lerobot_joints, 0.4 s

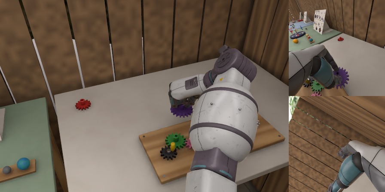R joints 7 15 -6 116 -108 27 -140, 623 -74 348, 30 95 10, 95 -30 6, 119, tips 21 -14 152, 30 130 154, 6 130 155. L joints 22 24 -26 106 -13 -101 108, 643 281 108, 35 -6 -93, -16 -99 1, 6, tips 21 -38 153, 24 -73 155, 9 -56 79. Torso joints 569. Camera 8 508 667, 78 -12 -62, -17 -98 -2
{"right_j1.pos": 6.6, "right_j2.pos": 14.9, "right_j3.pos": -6.1, "right_j4.pos": 115.8, "right_j5.pos": -107.6, "right_j6.pos": 27.2, "right_j7.pos": -139.7, "right_grip.pos": 100, "right_thumb_x.pos": 21.4, "right_thumb_y.pos": -13.5, "right_thumb_z.pos": 151.9, "right_index_x.pos": 29.9, "right_index_y.pos": 129.6, "right_index_z.pos": 153.6, "right_middle_x.pos": 5.8, "right_middle_y.pos": 130.3, "right_middle_z.pos": 154.5, "left_j1.pos": 21.9, "left_j2.pos": 24.1, "left_j3.pos": -25.7, "left_j4.pos": 106.5, "left_j5.pos": -12.8, "left_j6.pos": -101.1, "left_j7.pos": 108.0, "left_grip.pos": 5, "left_thumb_x.pos": 21.0, "left_thumb_y.pos": -38.4, "left_thumb_z.pos": 152.8, "left_index_x.pos": 24.0, "left_index_y.pos": -72.9, "left_index_z.pos": 154.8, "left_middle_x.pos": 8.9, "left_middle_y.pos": -56.1, "left_middle_z.pos": 78.8, "t1.pos": 568.5}

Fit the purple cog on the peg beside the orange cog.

{"right_j1.pos": 6.6, "right_j2.pos": 14.9, "right_j3.pos": -6.1, "right_j4.pos": 115.8, "right_j5.pos": -107.7, "right_j6.pos": 27.3, "right_j7.pos": -139.7, "right_grip.pos": 100, "right_thumb_x.pos": 21.3, "right_thumb_y.pos": -13.4, "right_thumb_z.pos": 152.0, "right_index_x.pos": 30.0, "right_index_y.pos": 129.5, "right_index_z.pos": 153.6, "right_middle_x.pos": 5.7, "right_middle_y.pos": 130.2, "right_middle_z.pos": 154.5, "left_j1.pos": 20.9, "left_j2.pos": 20.6, "left_j3.pos": -32.9, "left_j4.pos": 110.9, "left_j5.pos": -15.8, "left_j6.pos": -102.3, "left_j7.pos": 106.5, "left_grip.pos": 0, "left_thumb_x.pos": 22.7, "left_thumb_y.pos": -46.3, "left_thumb_z.pos": 151.0, "left_index_x.pos": 25.1, "left_index_y.pos": -64.5, "left_index_z.pos": 151.9, "left_middle_x.pos": 8.9, "left_middle_y.pos": -56.3, "left_middle_z.pos": 78.9, "t1.pos": 568.5}
